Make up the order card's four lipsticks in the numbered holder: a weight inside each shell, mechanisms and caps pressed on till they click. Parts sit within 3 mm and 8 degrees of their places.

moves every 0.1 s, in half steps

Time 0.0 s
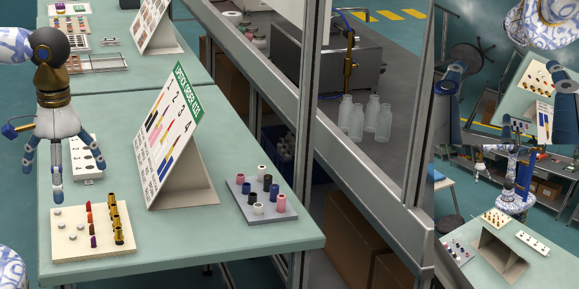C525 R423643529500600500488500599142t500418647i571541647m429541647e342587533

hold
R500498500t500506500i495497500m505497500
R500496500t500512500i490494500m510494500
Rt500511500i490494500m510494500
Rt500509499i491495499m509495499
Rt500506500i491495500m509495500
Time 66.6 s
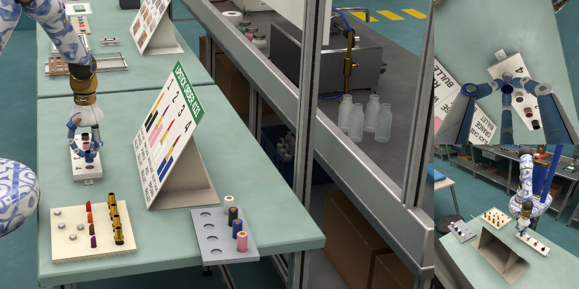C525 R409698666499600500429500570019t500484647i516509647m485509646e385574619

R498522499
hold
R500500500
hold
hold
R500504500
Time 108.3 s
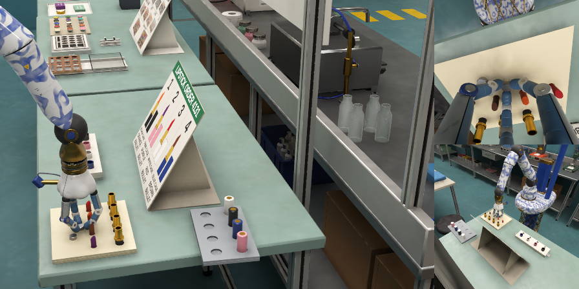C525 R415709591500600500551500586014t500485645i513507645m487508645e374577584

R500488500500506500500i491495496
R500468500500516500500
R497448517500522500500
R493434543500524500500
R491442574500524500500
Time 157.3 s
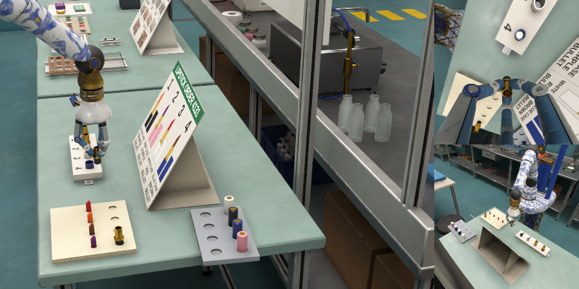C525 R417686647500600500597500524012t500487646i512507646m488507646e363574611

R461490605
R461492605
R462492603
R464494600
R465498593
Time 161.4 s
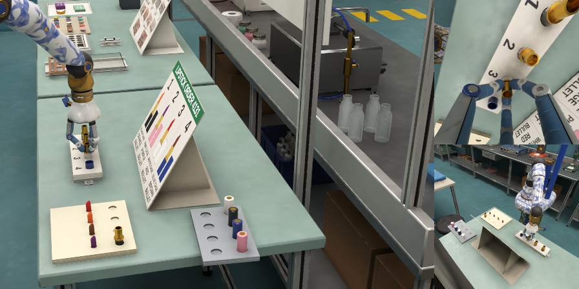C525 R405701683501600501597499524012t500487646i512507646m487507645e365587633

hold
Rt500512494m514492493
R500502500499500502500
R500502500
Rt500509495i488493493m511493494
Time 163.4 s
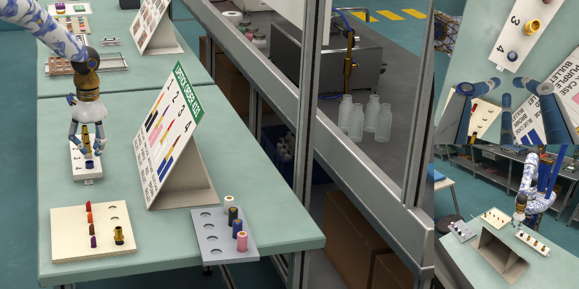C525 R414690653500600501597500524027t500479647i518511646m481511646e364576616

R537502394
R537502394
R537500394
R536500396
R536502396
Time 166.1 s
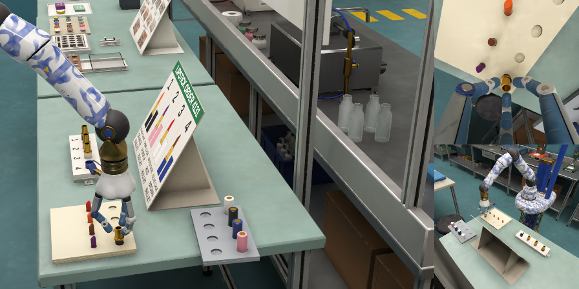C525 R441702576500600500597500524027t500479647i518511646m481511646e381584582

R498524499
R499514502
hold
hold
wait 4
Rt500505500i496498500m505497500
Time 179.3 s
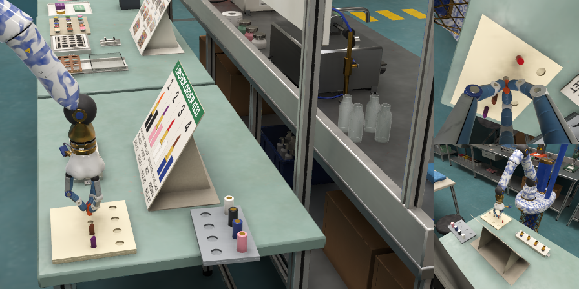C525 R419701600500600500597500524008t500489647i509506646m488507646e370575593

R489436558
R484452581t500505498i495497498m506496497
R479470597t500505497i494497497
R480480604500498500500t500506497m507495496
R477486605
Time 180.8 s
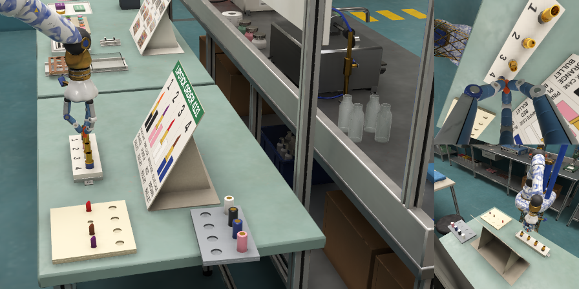C525 R404683679500600499596500527008t500489647i509505646m489507647e360578624

R477488605
R479488606
R479488606
R479492602500498500500
R480496593
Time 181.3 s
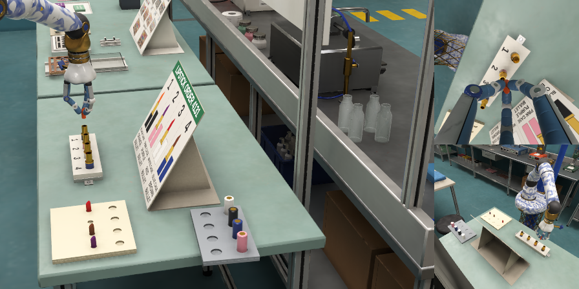C525 R398680706500600499596501529008t500489647i509505646m489507647e360588639

R486506571
R492516542
R497518517
hold
R501502498503500499500
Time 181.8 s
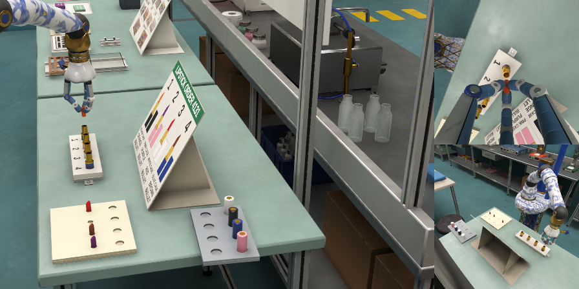C525 R397683714500600499596500529008t500489647i509505646m489507647e360596646

hold
hold
hold
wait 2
R497514501
R496528502
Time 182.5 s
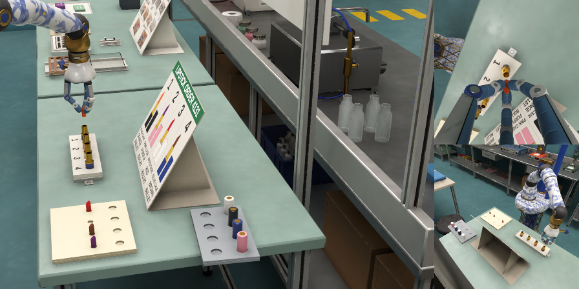C525 R397684714500600500596500529008t500489647i509505646m489507647e361595646

R499536502
R500532500
R501520498
hold
R500500500
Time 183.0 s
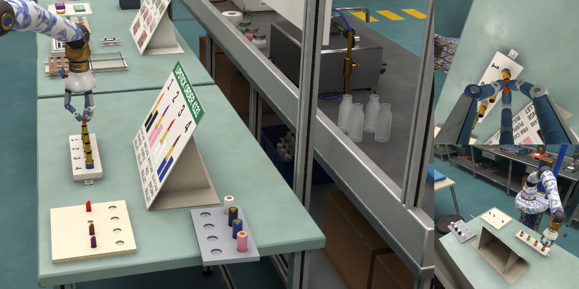C525 R397691714500600500596500529008t500489647i509505646m489507647e361598648

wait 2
R500502500
R501508498
R501510498
R500510500
R500508500
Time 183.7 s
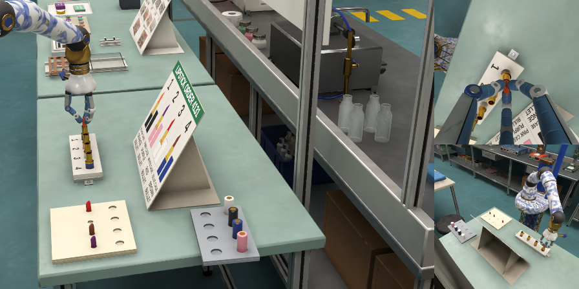C525 R397692714500600500596500529008t500489647i509505646m489507647e362598648

R500510500
R500510500
R500510500
R500508500
R499510497
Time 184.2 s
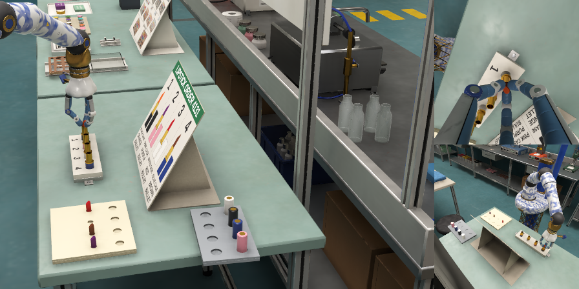C525 R397695714500600500596500529008t500489647i509505646m489507647e362600649

R498510499
R500500500
hold
Ri495497497m506494496
hold
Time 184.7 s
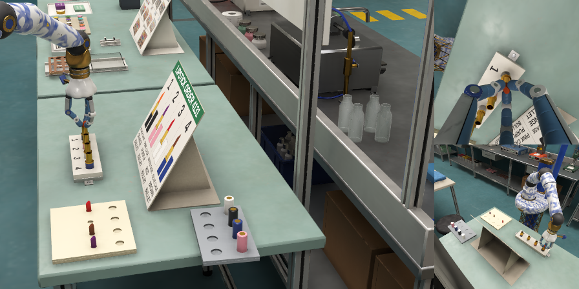C525 R397695714500600500596500529007t500489647i509505646m489507646e362600649

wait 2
Ri496497498m506495497
R500498500t500503499i498499499m503498499
Rt500499500i500501500m499500500
R500498500i501501500m499500500
R500496500t500498500i501501500m499501500
Rt500498500i502501500m498501500
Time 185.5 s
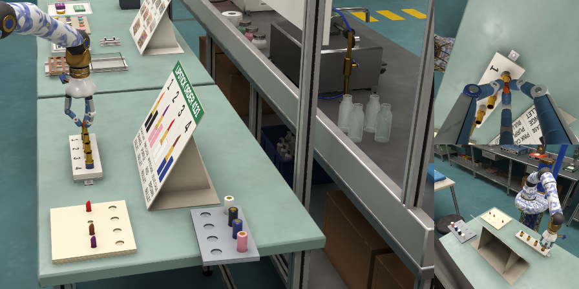C525 R397695714500600500596500529011t500487647i510506646m487507647e362599648

R501492498t500497500i503501500m497502500
R501476498t500495500i505503500m496502500
R501460491m498501500
R509462457
R519476418i502501501
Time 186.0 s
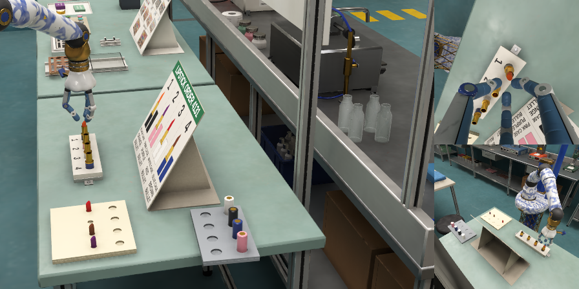C525 R398688709500600501596499529021t500482647i515509646m484509647e361594645

R523490395499502502500
R522498388
R524504386
R525506384
R525506384
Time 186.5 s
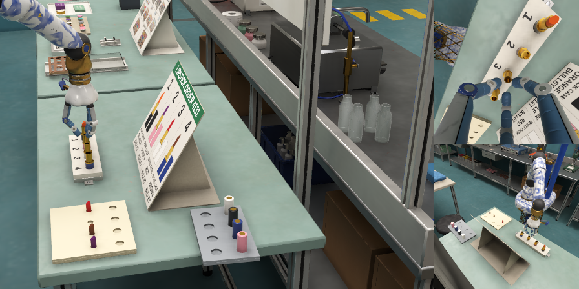C525 R404688679500600501596500528022t500481647i516510647m484509647e362581628

R524506386498502499500
R524504386
R524504386
R525506387499502502500
R525506387
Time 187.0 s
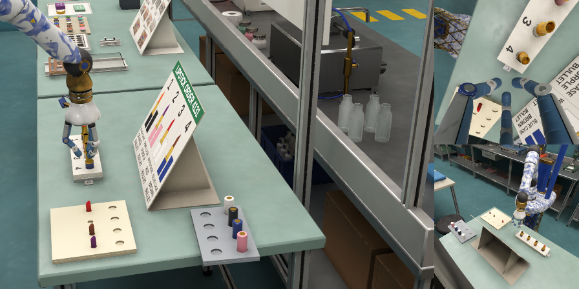C525 R410690649500600501596500526022t500481647i516510647m484509647e362574614

R525506387
R524506386
R525506387
R524506386497502501500
R524506386
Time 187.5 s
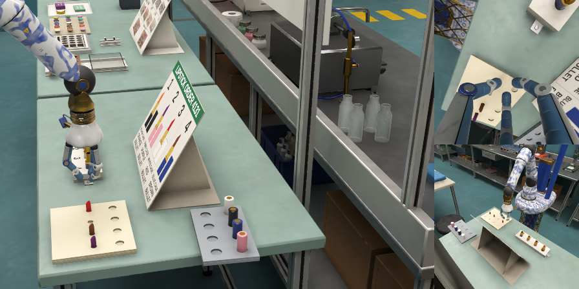C525 R416692620500600500597500526022t500481647i516510647m484509647e363571601

R525506387498502499500
R525506387
R525506387
R525506387
R524506386500502500500
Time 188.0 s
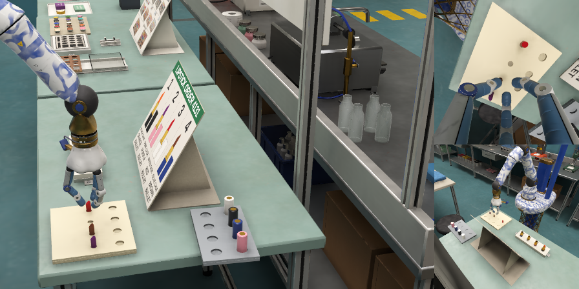C525 R423694590500600500597500525022t500481647i516510647m484509647e366572590

R522508392
R519514405
R514522436
R508524467
R503516490
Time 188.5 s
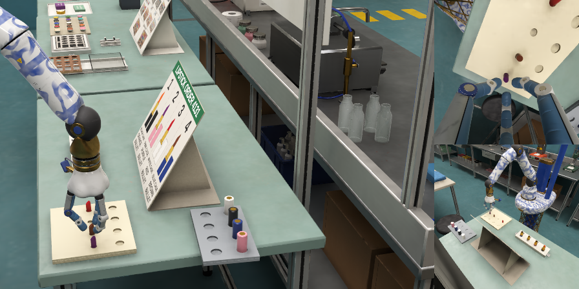C525 R426698572500600501597500524022t500481647i516510647m484509647e371576581

hold
hold
hold
hold
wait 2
R498516499
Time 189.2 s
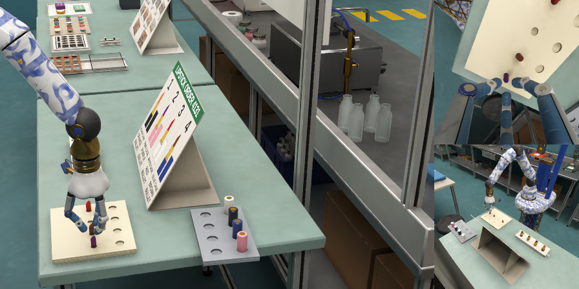C525 R426698572500600500597500524022t500481647i516510647m484509647e372576581

R498532499
R498540499
R499536502
R499522502
R500508500
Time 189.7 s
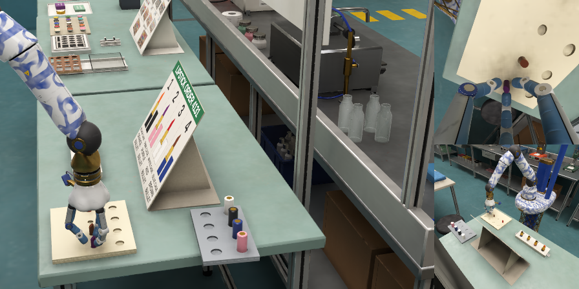C525 R426707572500600500597500524022t500481647i516510647m484509647e376580580

hold
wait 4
Rt500506500i495497500m505498500
hold
Rt500506500i495497500m505497500
Rt500506500i494497500m505497500
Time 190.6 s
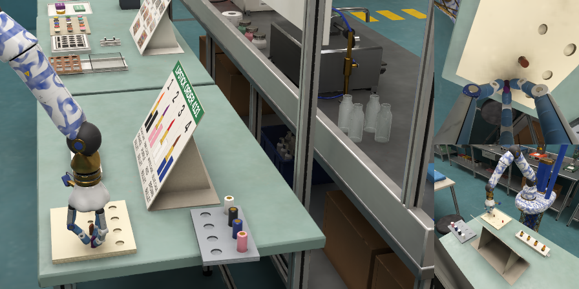C525 R426707572500600500597500524012t500487647i512507647m488507647e376580580

Rt500506500i495497500m505497500
Rt500500499m500499499
Rt500504497i495497496m506496496
Rt500507496i492495494m509494494
R500488500t500506497i495497496m507496496
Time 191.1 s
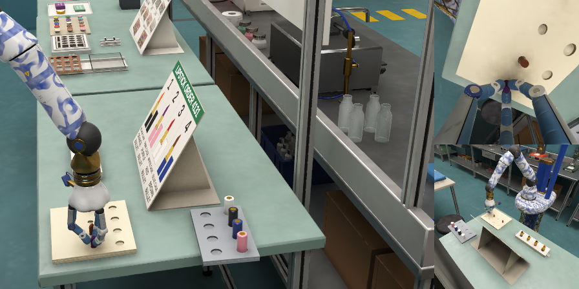C525 R426707572500600500597500524008t500488647i509506647m489506647e376580580

R500466500t500505498m506497497
R495446516
R492432542
R486436571500498500500
R480454593t500506498i494496497m507495497
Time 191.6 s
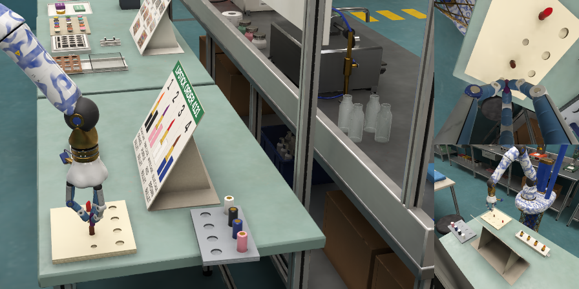C525 R425693580501600500597499525008t500489647i510506647m489507647e367573585

R476472607t500506497i493496496m507495496
R477482612i494496497
R476486614t500505497i495497497m506496496
R476490614501498503500i494496497m506495497
R476488614t500505498i495497497m505496497
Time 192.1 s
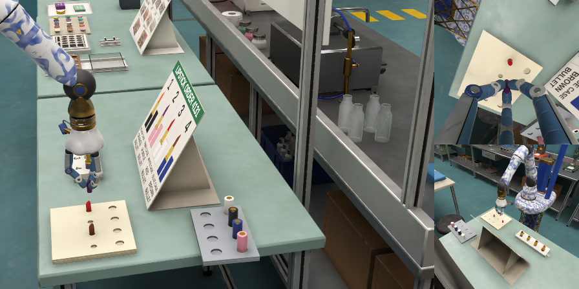C525 R419688609500600500597500525008t500489647i510506647m489507647e361570596

R476488614500498500500
R478488612m506496497
R475488613
R476488614502498501500i495497498
R478488612
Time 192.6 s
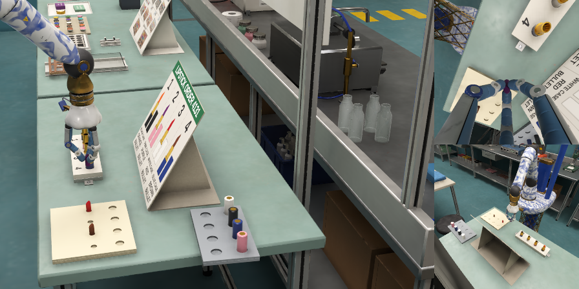C525 R413685636500600499596500526008t500489647i510506647m489507647e359571607

R478488612i494496497
R475488613i495497497
R475488613i494496497m506495497
R476488614503498499500i495497497
R476488614
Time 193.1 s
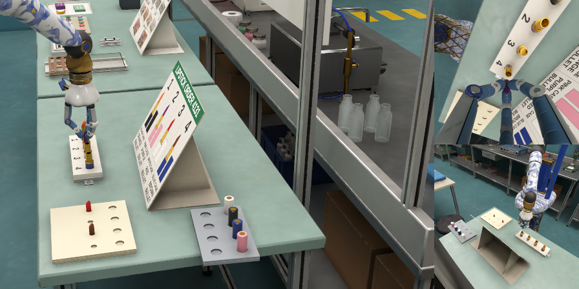C525 R407682669500600500596500527008t500489647i510506647m489507647e360575620

R478490612t500506497i494496497m507495496
R477492610500498500500t500507497m508495496
R478496603
R484504581i493496496
R492516549
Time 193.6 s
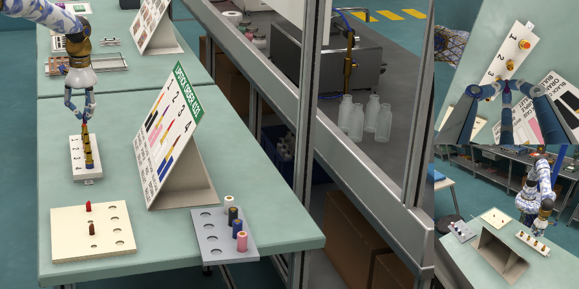C525 R401681696500600499596501528007t500489647i510506647m489507647e361585634

R497518521
Rt500505497i494496497m506495496
Rt500505498i496497498m505495497
R499500497
hold
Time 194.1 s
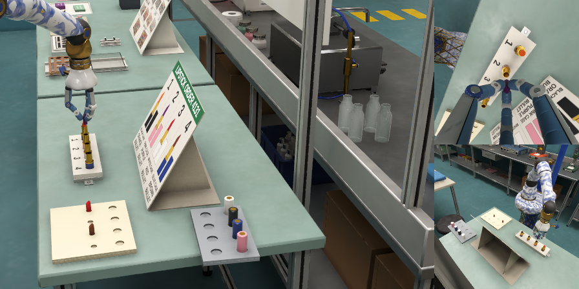C525 R401683698500600500596500529008t500489647i510506647m489506647e361586636

Rm506496497
hold
hold
R498514499
R498530499
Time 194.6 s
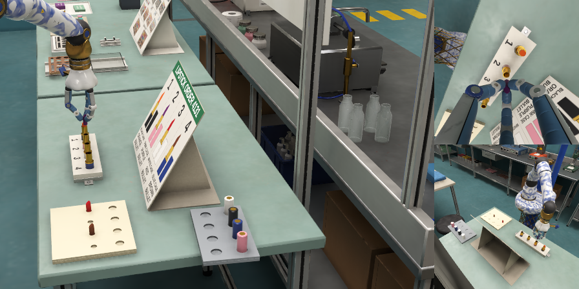C525 R401684698500600500596500529008t500489647i510506647m489507647e362587636

R498538499
R501534498
R501520498
hold
hold
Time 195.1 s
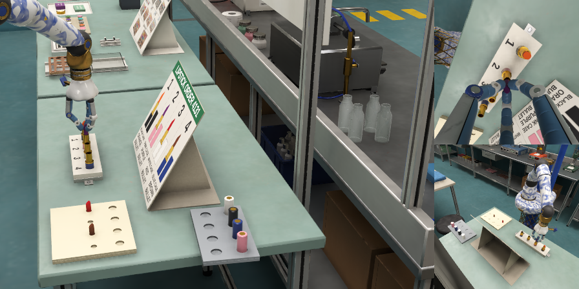C525 R401691698500600500596500529008t500489647i510506647m489507647e363589638

hold
R499502502
R497506501
R498508499
R500508500
R500508500
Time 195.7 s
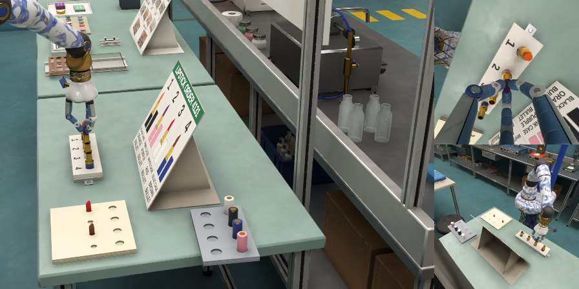C525 R401692698500600500596500529008t500489647i510506647m489507647e363590638

R500510500
R501510498
R501510498
R500510500
R500510500
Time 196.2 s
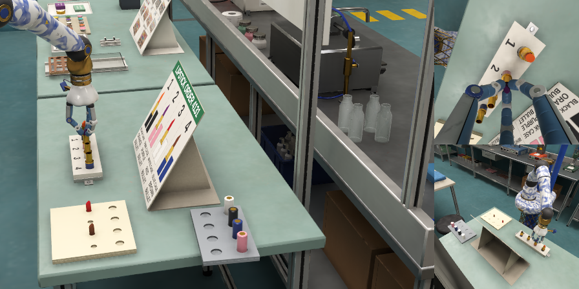C525 R401695698500600500596500529008t500489647i510506647m489507647e364591639

R500508500
R500500500t499506497m506495497
Ri495496497m507495496
R500500500
hold
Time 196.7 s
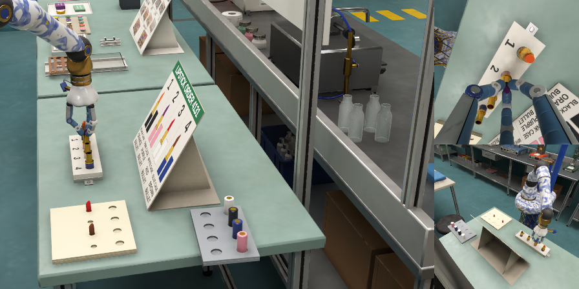C525 R401695698500600500596500529008t500489647i510506647m489507647e364591639

hold
hold
Rt500505497i496497498m505496497
R498498499t500502499i498499499m502498499
R498496499t500499500i501500500m499500500
R500496500t500499500i501501500m499501500
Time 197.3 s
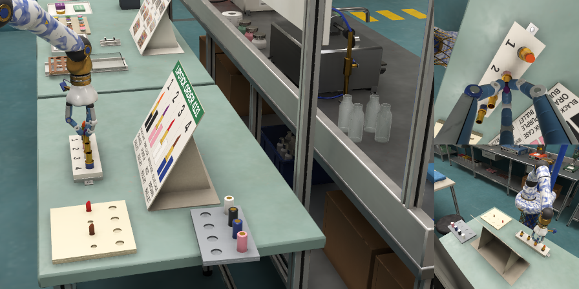C525 R400695698500600500596500529009t500488647i510506647m488507647e363590639

Rt500498500i502501500m498501500
R500494500t500498500i502501500m498501500
R500478500t500495500i504502500m496502500
R501462494t500494500i505503500
R508464463500502500500
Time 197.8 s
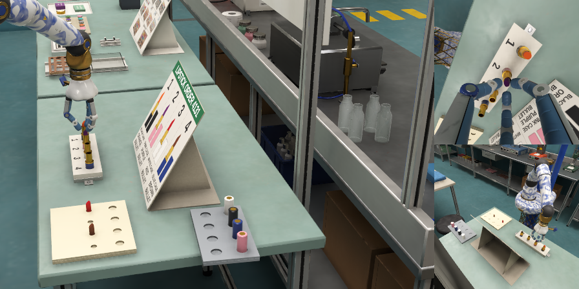C525 R401690697500600500596500528020t500482647i515509647m484509647e363589638

R512476428
R518490404
R519500397
R518508395499502502500t500501500
R519510393
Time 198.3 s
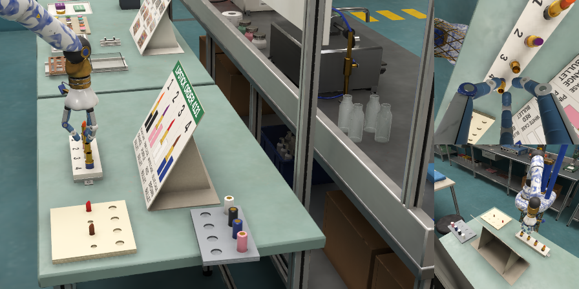C525 R405689672500600500596500527022t500481647i517510647m484510647e362579624

R519510393500502500500
R521508394
R521508394497502501500
R519508393497502501500
R518510395
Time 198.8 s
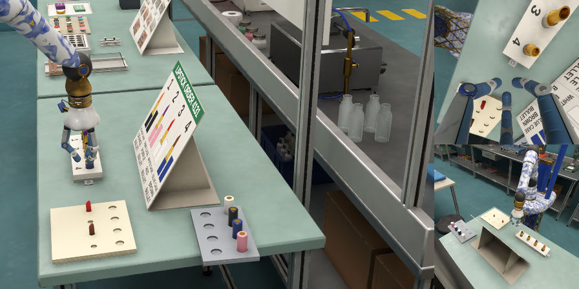C525 R410691644500600500597500526022t500481647i517510647m484510647e362573611

R518510395
R520510396500502500500
R522510397
R519512402
R515516416497502501500
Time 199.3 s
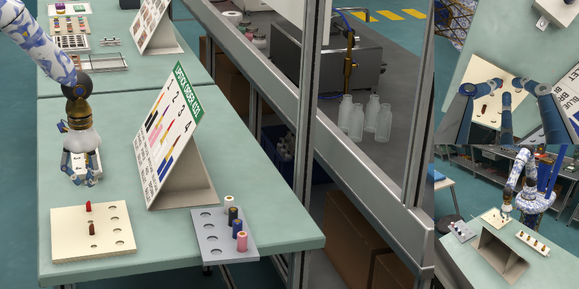C525 R415694618500600501597500525022t500481647i517510647m484510647e363571600

R509520445
R505524473
R502516492
R501506498
hold
hold
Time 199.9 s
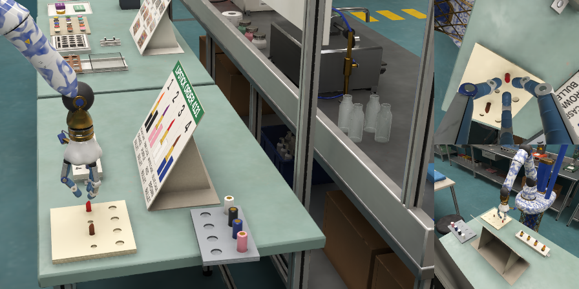C525 R416698612500600500597500524022t500481647i517510647m484510647e366573598

hold
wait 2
R501516503
R501534503
R502542501
R500536500
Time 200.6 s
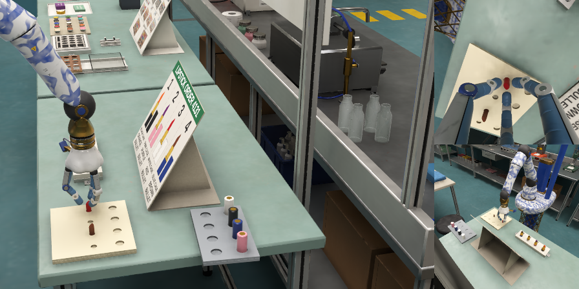C525 R416705613500600500597501524022t500481647i517510647m484510647e370576599

R500522500
hold
hold
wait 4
Rt500506500i495497500m505497500
hold
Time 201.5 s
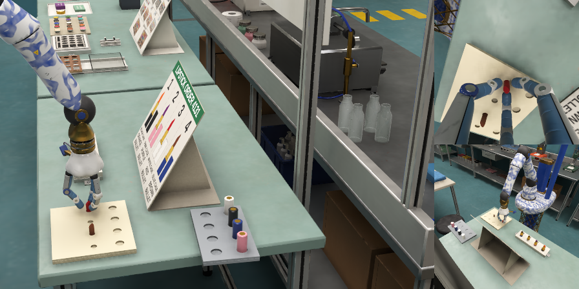C525 R416707613500600500597500524018t500484647i515509647m485509647e372577600

Rt500506499i495497499m505497499
Rt500506499i494497499m506497499
Rt500506500i495497500m505497500
Rt500501499i499499499m502499499
Rt500503497i495497496m506496496
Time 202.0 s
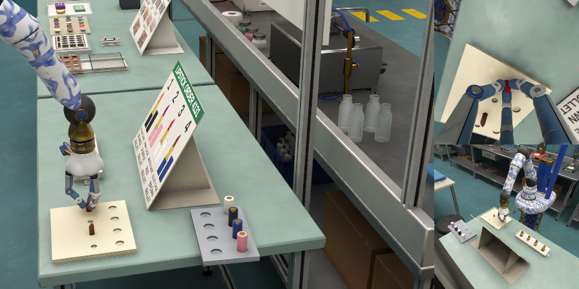C525 R416707613500600500597500524009t500488647i511507647m489507648e372577600

Rt500505496i493496495m507495495
R500490500
R500470500m506497497
R497448512500498500500
R494432529
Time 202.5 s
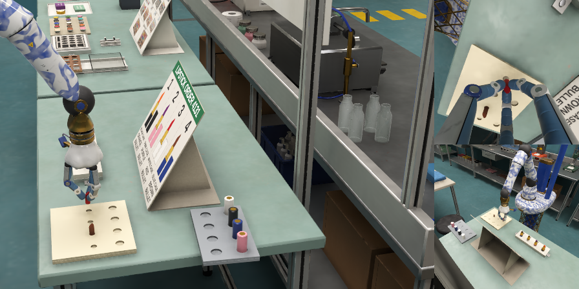C525 R416699614500600500597500525008t500489646i511506646m490506647e368574599

R491432555500498500500
R487446581
R484464597500498500500
R483474604
R483478604502498501500
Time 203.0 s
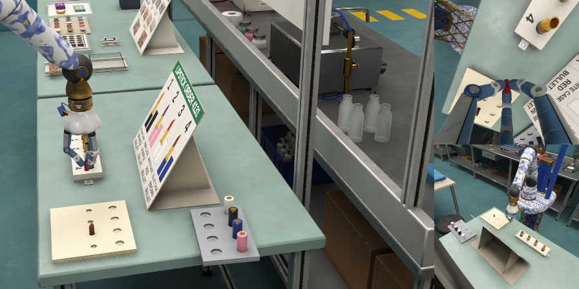C525 R412688637501600500597500526008t500489646i511506646m490506647e360571605

R483480604502498501500
R482482605
R480482604500498500500
R480482604
R483480604502498501500
